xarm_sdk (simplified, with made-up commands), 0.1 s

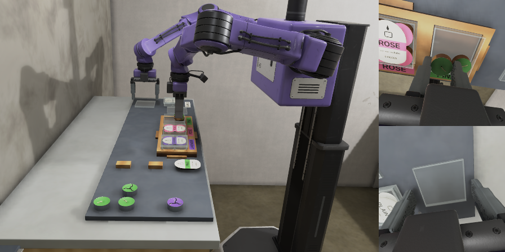R 550 -335 50, 0 0 -100, 100 -6 0, 94. L 416 -61 68, 0 0 -100, -4 -100 0, 35. Base. Camera 493 1081 454, -10 -93 -36, -100 9 4
right.set_servo_cartesian([549.7, -334.9, 49.6, -180.0, -0.1, 86.7])
right.set_gripper_position(850)
left.set_servo_cartesian([415.6, -61.3, 68.0, 179.9, -0.1, -2.3])
left.set_gripper_position(320)
base.move(0.0, 0.0, 0.0)

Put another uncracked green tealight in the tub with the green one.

right.set_servo_cartesian([549.8, -335.0, 49.5, -180.0, -0.1, 86.7])
left.set_servo_cartesian([412.8, -61.3, 57.9, 180.0, -0.1, -2.3])
left.set_gripper_position(294)
